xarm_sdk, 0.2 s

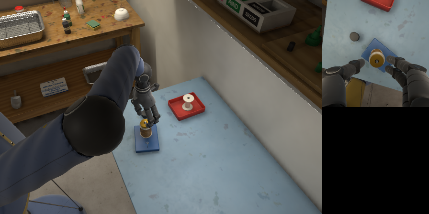R 692 137 137, 1 1 -100, 50 -86 -1, 56, tips 0 -40 177, 15 39 178, -15 38 178. Base. Camera 612 -594 1017, 14 66 -74, 98 -20 1
arm.set_servo_cartesian([692.0, 136.6, 137.0, -179.7, -0.7, 30.2])
arm.set_gripper_position(313)
arm.move_thumb(0.0, -40.0, 176.6)
arm.move_index(15.2, 38.9, 178.1)
arm.move_middle(-15.2, 38.4, 178.3)
base.move(0.0, 0.0, 0.0)

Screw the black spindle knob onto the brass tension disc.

arm.set_servo_cartesian([695.9, 170.3, 146.0, -179.6, -0.7, 31.7])
arm.set_gripper_position(315)
arm.move_thumb(0.0, -39.9, 176.7)
arm.move_index(15.2, 38.6, 178.1)
arm.move_middle(-15.2, 38.5, 178.2)
